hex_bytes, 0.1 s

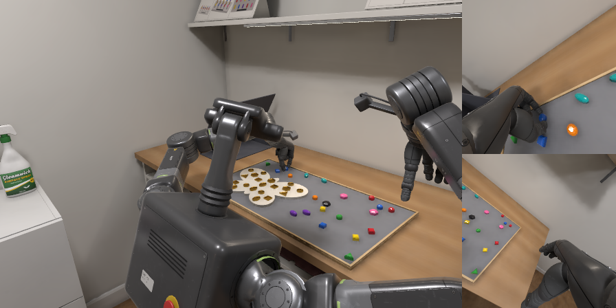R 352 316 597, 0 100 0, 77 0 63, 96, tips 15 -12 123, 21 106 124, 4 106 125, -13 107 122, -28 104 102. L 186 538 1223, 1 100 0, -65 1 -76, 6, tips 15 -31 123, 15 -61 125, 6 -44 71, -10 -40 63, -21 -39 57. Base. Camera 561, -2 36 93, 100 6 0

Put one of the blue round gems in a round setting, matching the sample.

8008008008008008000008008008008008008008008008008008008008008008007FB8007F5800800800FFF8008008008098108008008007F48017FB7F28047F97F4800800800
